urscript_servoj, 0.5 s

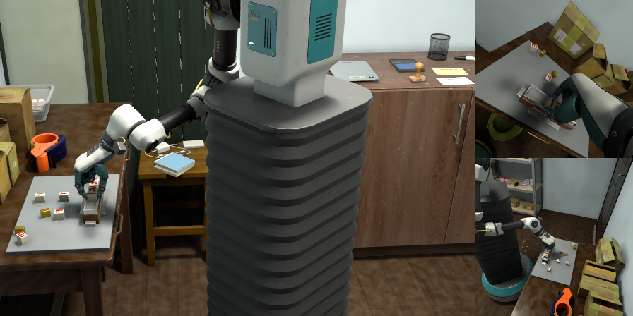R joints -23 19 109 -10 -59 51, 316 -371 820, 0 0 -100, 81 -59 0, 12, tips 15 29 124, 15 66 126, 6 45 63, -10 42 56, -22 42 51. Torso joints 449. Base. Camera 1103 974 1712, -62 -63 -46, -72 70 1
servoj([-0.3979, 0.3307, 1.9012, -0.1818, -1.0338, 0.8899])
rq_move(224)
set_thumb([0.015, 0.029, 0.124])
set_index([0.015, 0.066, 0.126])
set_middle([0.006, 0.045, 0.063])
set_ring([-0.010, 0.042, 0.056])
set_little([-0.022, 0.042, 0.051])
set_torso([0.449])
set_base([0.000, 0.000, 0.0000])

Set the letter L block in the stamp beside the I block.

rq_move(199)
set_thumb([0.015, 0.022, 0.124])
set_index([0.015, 0.073, 0.126])
set_middle([0.006, 0.044, 0.072])
set_ring([-0.010, 0.040, 0.062])
set_little([-0.021, 0.040, 0.055])
